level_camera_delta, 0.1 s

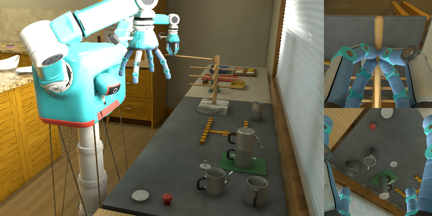R -52 201 878, 0 100 0, 28 0 96, 126, tips 0 -73 123, 72 0 123, 0 72 123, -72 0 123. L 68 316 1953, 0 100 -1, -48 1 87, 7, tips 0 10 121, 10 0 122, 0 -11 122, -11 0 122. Base. Camera 664, 0 33 94, 100 0 0

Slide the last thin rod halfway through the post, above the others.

R500500500 L512504494499500498493t500491495i485500491m500517489r516500490 B500500500
